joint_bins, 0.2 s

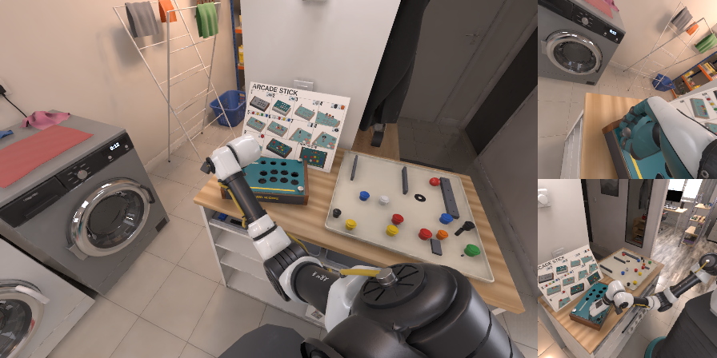R joints 32 8 94 7 -87 4, 581 -285 74, 0 1 -100, 100 -6 0, 11, tips 10 33 123, 24 57 125, 7 62 125, -10 40 60, -21 40 54. Torso joints 364. Base. Head -38 42. Camera 71 -55 611, 57 -46 -69, -61 -79 2

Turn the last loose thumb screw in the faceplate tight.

134 107 111 64 125 193 0 130 129 128 128 128 128 128 126 127 128 128 128 128 128 127 128 128 128 128 128 128
